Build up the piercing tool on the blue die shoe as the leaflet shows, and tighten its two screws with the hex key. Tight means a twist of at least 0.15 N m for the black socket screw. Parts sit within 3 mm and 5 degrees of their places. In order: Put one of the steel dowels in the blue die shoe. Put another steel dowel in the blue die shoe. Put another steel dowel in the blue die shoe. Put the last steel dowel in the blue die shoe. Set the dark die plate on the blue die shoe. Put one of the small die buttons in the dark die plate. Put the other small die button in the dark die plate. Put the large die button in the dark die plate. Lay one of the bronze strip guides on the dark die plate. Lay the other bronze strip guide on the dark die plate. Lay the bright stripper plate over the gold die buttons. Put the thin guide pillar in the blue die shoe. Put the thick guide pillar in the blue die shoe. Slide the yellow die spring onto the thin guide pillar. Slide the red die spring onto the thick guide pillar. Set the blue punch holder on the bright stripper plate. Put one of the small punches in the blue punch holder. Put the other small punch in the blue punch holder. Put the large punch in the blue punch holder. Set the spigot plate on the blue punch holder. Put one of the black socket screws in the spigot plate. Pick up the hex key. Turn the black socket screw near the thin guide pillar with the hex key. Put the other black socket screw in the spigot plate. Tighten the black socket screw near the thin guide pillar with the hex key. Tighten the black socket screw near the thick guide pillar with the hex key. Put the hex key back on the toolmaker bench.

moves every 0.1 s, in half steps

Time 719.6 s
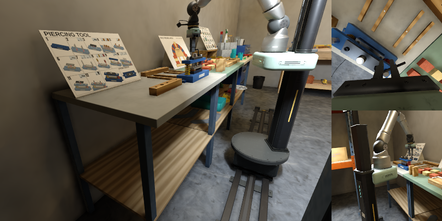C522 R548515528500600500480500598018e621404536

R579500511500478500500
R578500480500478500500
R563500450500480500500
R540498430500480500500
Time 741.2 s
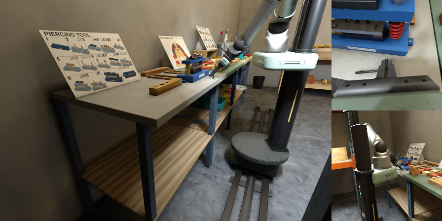C522 R575551514439576521533501594006e644431464

hold
hold
R500500500498500500511
hold
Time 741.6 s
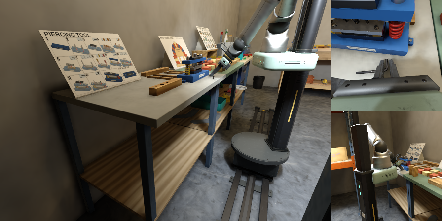C522 R575551514439576520533501594015e643431464

R500502500500500500500
hold
R500490500
R500470500
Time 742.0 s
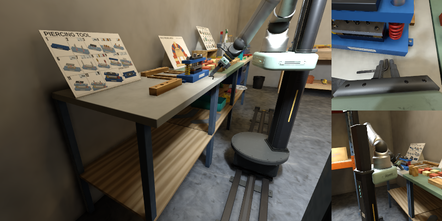C522 R575550514439576520533501594017e644430464

R500444500499500496500
R500418500496500487500
R500404500495500483500
R502398498493500481500
